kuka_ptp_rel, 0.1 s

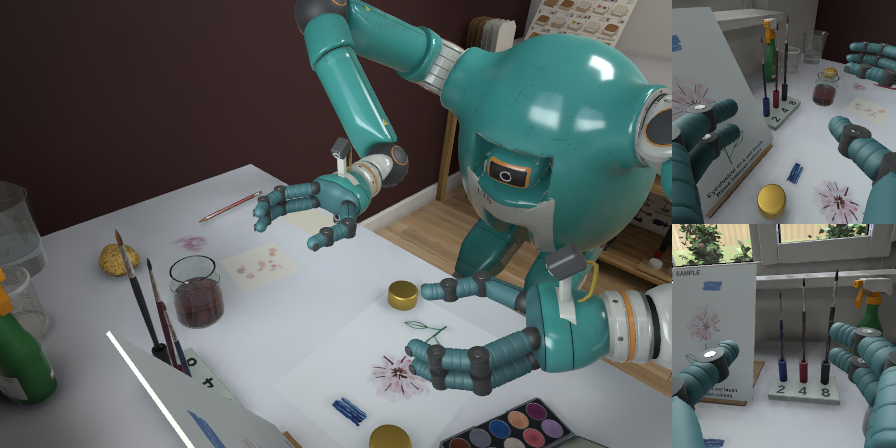R joints 146 45 -125 115 4 -78 -135, 670 -27 205, 98 18 -1, 18 -98 -1, 75, tips 0 -47 145, 12 45 147, -12 46 147. L joints 69 61 -6 88 -73 55 -130, 676 205 215, 52 -82 -24, -85 -53 -1, 75, tips 0 46 146, 12 -45 147, -12 -45 147. Torso joints 318. Base. Camera 966 380 536, -57 -62 -54, -74 67 1

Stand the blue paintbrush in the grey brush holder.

END
